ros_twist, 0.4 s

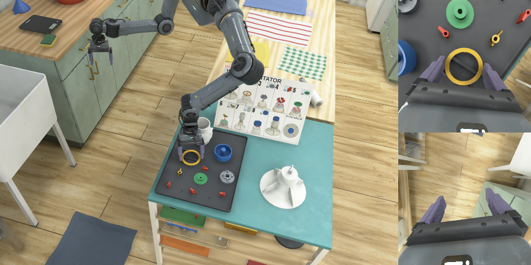R 529 -203 73, 8 13 -99, 97 -23 4, 94. L 281 549 27, 9 38 -92, 97 -24 0, 87. Base. Camera 638 1391 1238, -28 -60 -75, -93 37 4

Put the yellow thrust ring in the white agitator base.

right_twist: {linear: {x: 0.000, y: 0.000, z: 0.000}, angular: {x: 0.00, y: 0.00, z: 0.00}}
right_gripper: {position: 0.094}
left_twist: {linear: {x: -0.009, y: 0.007, z: 0.171}, angular: {x: 0.00, y: -0.01, z: 0.06}}
left_gripper: {position: 0.079}
cmd_vel: {linear: {x: 0.000, y: 0.000}, angular: {z: 0.000}}
